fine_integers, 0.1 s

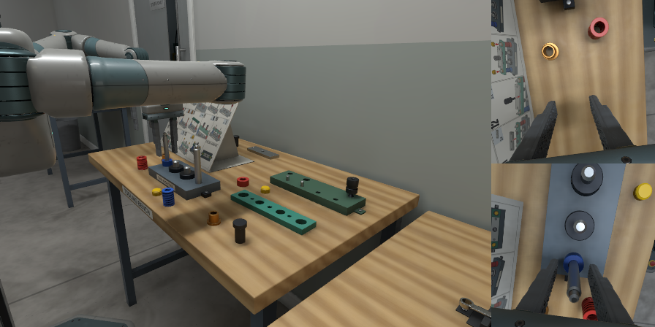R 469 102 83, 0 0 -100, -100 -6 0, 48. L 473 329 133, 0 0 -100, -100 -6 0, 52. Base. Camera 81 -902 399, 55 76 -33, 81 -59 0
46924,10160,8312,22825,-21562,41,4774,47254,32920,13335,-22849,21530,39,5173,0,0,0

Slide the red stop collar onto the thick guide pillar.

47563,9125,15121,22812,-21558,40,4774,47237,32910,13344,-22847,21527,56,5173,15,-1,0
